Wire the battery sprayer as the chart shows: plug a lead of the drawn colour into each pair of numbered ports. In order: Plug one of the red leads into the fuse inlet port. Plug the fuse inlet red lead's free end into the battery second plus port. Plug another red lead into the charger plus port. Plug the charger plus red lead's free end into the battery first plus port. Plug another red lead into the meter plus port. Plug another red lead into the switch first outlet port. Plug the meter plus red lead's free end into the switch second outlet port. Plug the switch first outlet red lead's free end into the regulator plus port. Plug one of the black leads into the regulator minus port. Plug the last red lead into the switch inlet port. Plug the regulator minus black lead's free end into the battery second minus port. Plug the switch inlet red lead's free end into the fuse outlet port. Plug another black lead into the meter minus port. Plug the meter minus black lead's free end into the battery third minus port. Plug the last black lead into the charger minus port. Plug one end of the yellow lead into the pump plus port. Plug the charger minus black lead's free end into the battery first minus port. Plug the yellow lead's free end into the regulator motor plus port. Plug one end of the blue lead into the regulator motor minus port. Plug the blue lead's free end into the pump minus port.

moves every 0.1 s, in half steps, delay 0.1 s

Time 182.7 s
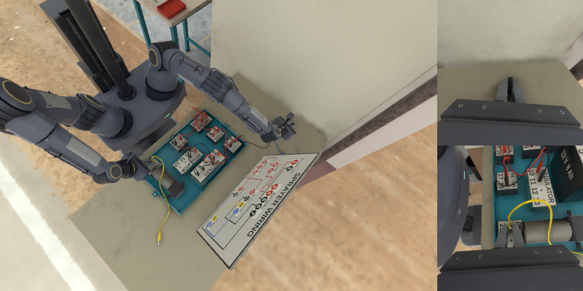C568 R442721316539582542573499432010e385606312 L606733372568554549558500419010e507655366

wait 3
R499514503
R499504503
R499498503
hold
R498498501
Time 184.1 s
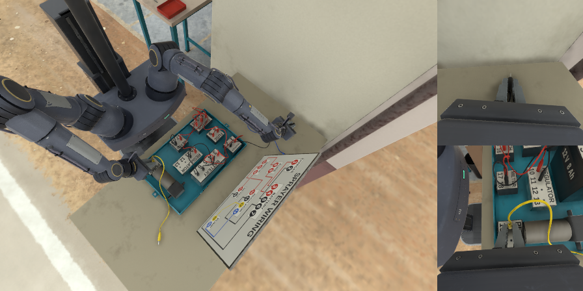C568 R442721316538583540573500432016e385605313 L606733372568554549558500419010e507655366

hold
hold
R497490499 L497490499
R495474496 L494474497499502503500
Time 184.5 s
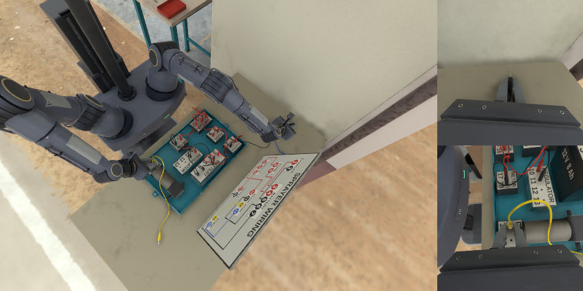C568 R442721316538583541573500432017e384605314 L606733372568554549558500419010e507655366

R491458492497498502500 L483452491495506507500
R488446491492494507500 L472434486490512515500
R487438489486490512500 L457426476485518522500
R486440487482486517500 L444432470485520527500
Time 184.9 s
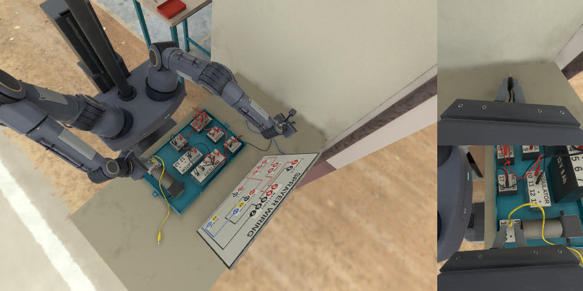C568 R440711314534586538575500434017e376601322 L602722370567562542553500415010e503638373

R486448480477484520500 L432442460486522528500
R485460465472482520500 L422454455487522530500
R485480453471482518509 L416464453487522530500
R485500444471482518500 L415468451487520530500
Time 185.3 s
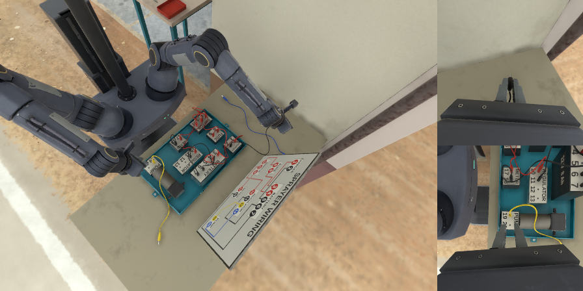C568 R437701308518595525582500443017e372601326 L587711361558578525539501408010e498622385

R484512443471482518500 L414468450490522531500
R485516444472482516500 L416470453493522532500
R486516443471482514500 L416470453493520532500
R485516444469484515500 L416472453493520532500
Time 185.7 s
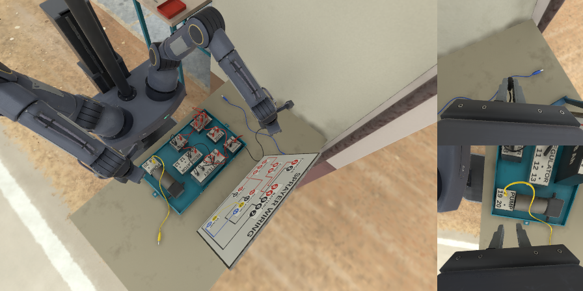C568 R434704295503600506589500455026e377601324 L570705350542590511523501403010e496615395

R485516444468484513500 L416472453495520532500e493492513
R485516444470482512500 L417470455497520531500
R484516443469482511500 L415470451497522531500
R485516442466482510500 L416470453498522533500
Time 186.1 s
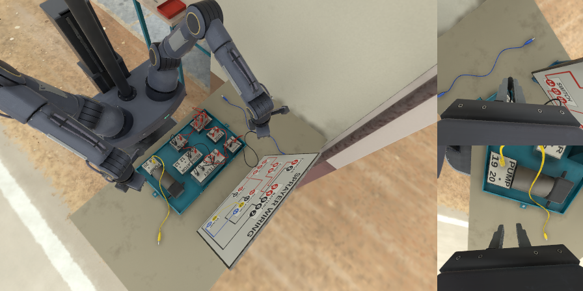C568 R431708283494599484594500466026e382601323 L552698340521598503508501400010e495614397

R486516443466484510500 L416470453500522532500
R486514443468484509500 L416470453502522531500
R485514444467482507500e538500502 L415470451504522532500
R485516444466482505500e543502503 L415470451504520532500
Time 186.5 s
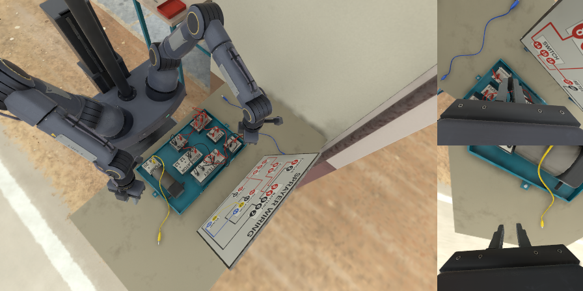C568 R428711270491592461598500478026e388601323 L534692329498600502491501400010e496616393

R486516443466482505500 L416472453504520532500
R485516442466482505500 L416470453506522531500
R489512451471484502500 L416470453508522530500
R489510460479488500500 L413470452511522531500
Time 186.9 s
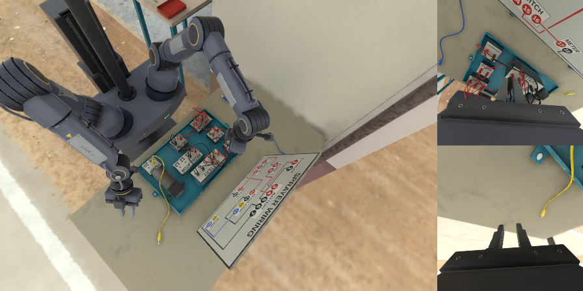C568 R426715258494579439600500491026e398603322 L517686319477597508475502403010e496622383

R491506473488494500500 L424492458511522531500
L444532470512522530500
L466564485510520526500
R501498502 L486576496509516520500
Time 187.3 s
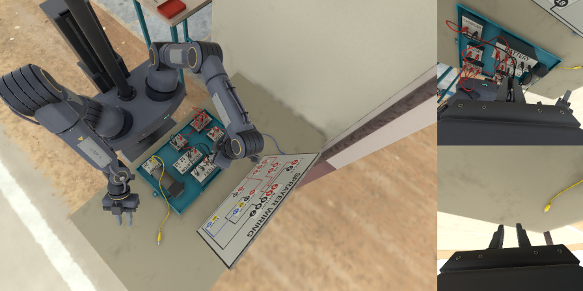C568 R424716253497575434600500495026e401604321 L502688311459588521459503409010e497635370

L497570502505510513500
L501554502503504505500
L501536502
hold
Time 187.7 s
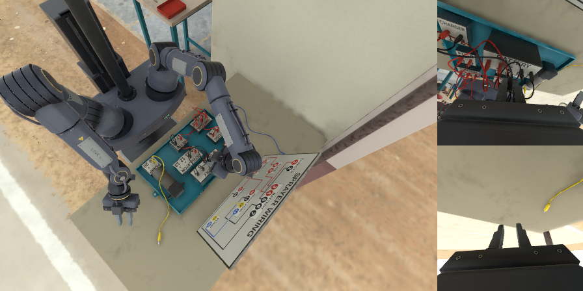C568 R424716253497575434600500495026e401604321 L502701310453584527453502412010e500643366

L499502503
hold
hold
R512502498498500501500 L499502503501500502500
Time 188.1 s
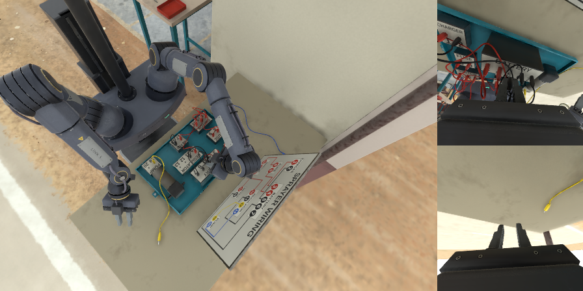C568 R424716253497575434600500495026e401604321 L502702310453584527453502412010e500643366

R530508492 L499504503502500503500
R551514485496498500500 L500508500
R565518481493498499500 L500508500
R579522476493498499500 L499508503
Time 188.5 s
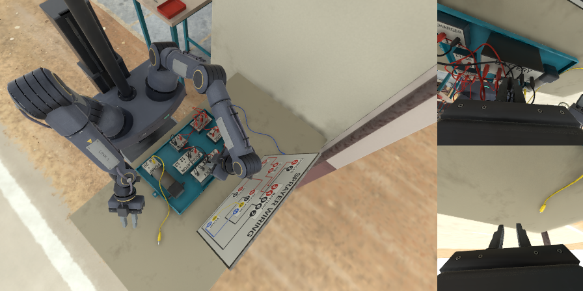C568 R432719251497573432600500496026e411608319 L502704310452583528453503412010e500645365

R586526474494498501500 L498508504
R580528475494498501500 L499508503
R568532478493498499500 L499508503
R540532482
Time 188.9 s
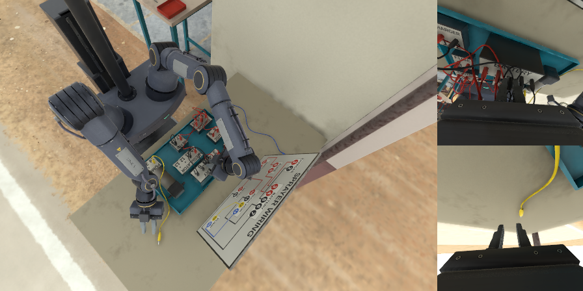C568 R449725245497570429600501497026e426617316 L502705310452583528453502412010e500645366

R519530489 L499504503
R504518495
R500506500
hold
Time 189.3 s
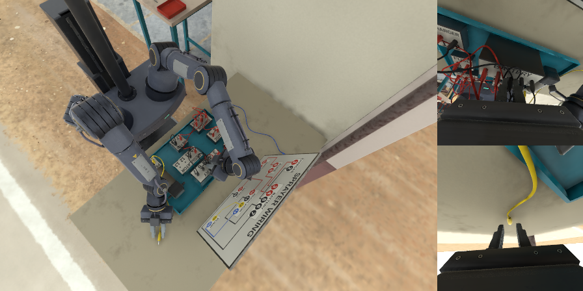C568 R453730243498569428600500497026e430621315 L502706310452583528453502412010e500645366

hold
R499506498 L499510503
R498514497 L499518503
R499516498 L499524503
R500512500 L499526503
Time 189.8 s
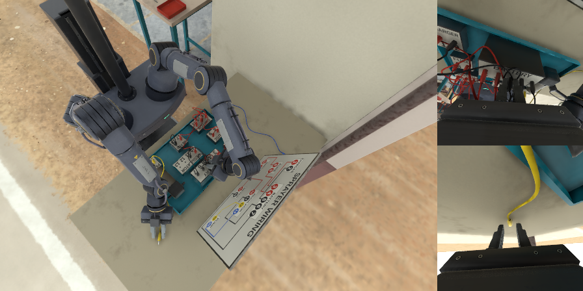C568 R453732242498569428600500497026e432623314 L502707310451583528453502412010e501646365

L499520503
hold
hold
R501498502500500500474
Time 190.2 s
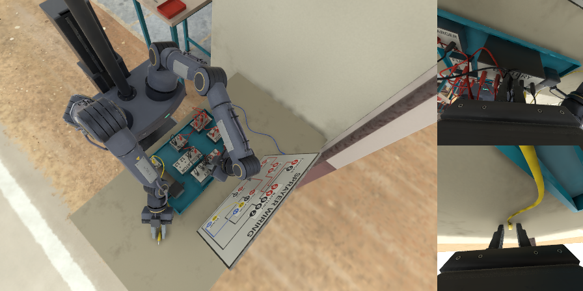C568 R453734242498569428600500497026e432624313 L502708310451582528453502412010e501646365

hold
hold
hold
hold
hold
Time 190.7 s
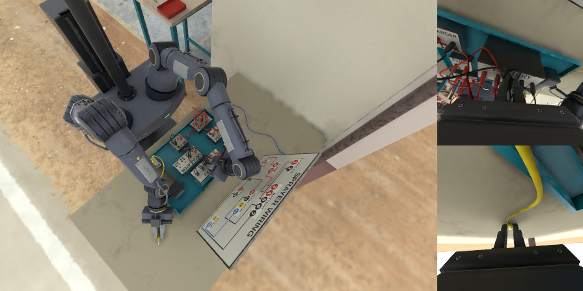C568 R454734242498569428600500497010e432624314 L502708310451582528453502412010e501646365

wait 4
L499514503
L499504503
L499498503
hold
hold
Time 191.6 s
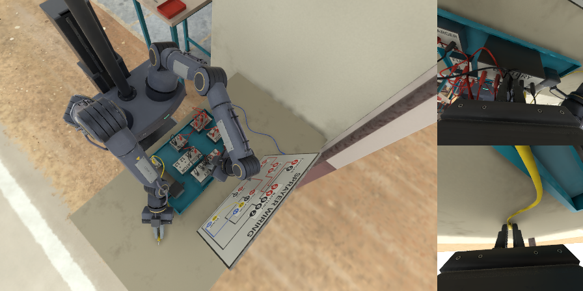C568 R454734242498569428600500497010e432624314 L502708310451583528453502412010e501646365

L499498503500500500510
L499498503500500500507
hold
hold
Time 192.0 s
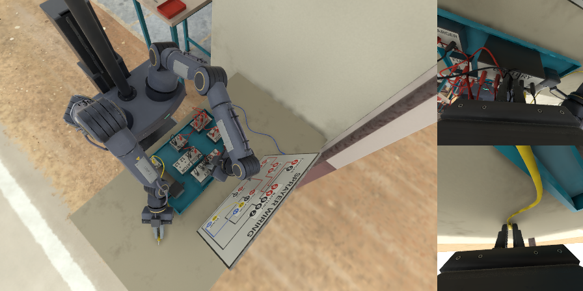C568 R454733242498569428600500497010e432623314 L502708310451583528453502412016e501645366

R498500501 L499498503
hold
R498498501 L499496503
R499490503 L503482501
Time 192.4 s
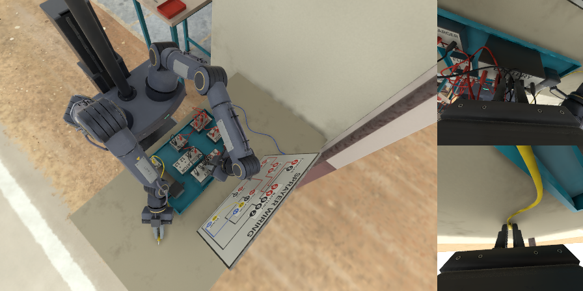C568 R454733242498569428600500497010e432623314 L502707310452583528453503412017e501645366

R498482505502500499500e494488510 L508464498499498498500
R499472510503500498500 L510450494498490497500
R500464512506502499500 L513440495496482493500
R500456512512504500500 L513438495495474491500
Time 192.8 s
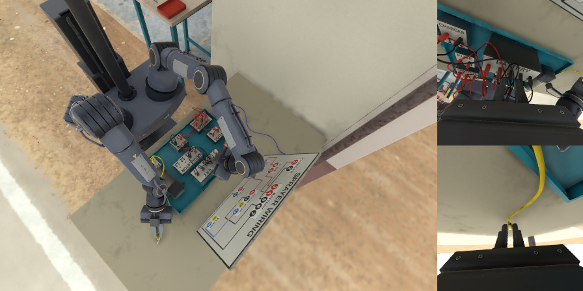C568 R454728243498571430600499497010e428619316 L504698309452584524459502409017e500643367

R500448512516506500500 L514440497495468487500
R501442513521506500500 L512442500497464486500
R502438515522506499500 L508440507497464486509
R503436517524506498500 L507442517497464486500e484438546
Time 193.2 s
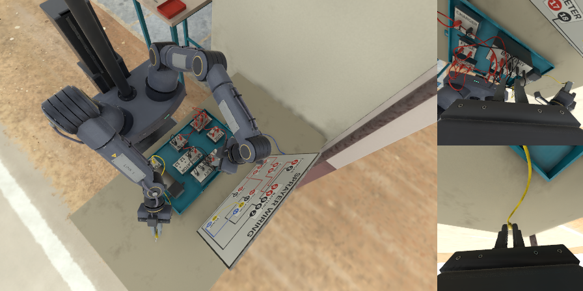C568 R454717246496580440600500492010e414612314 L507686309456589510483502401017e499632374

R503438517524506498500 L508444526497464486500
R504438516524506498500 L506448531498464485500
R504438516521506497500 L504452535501464486500
R504438519521506497500 L506458543501464486500
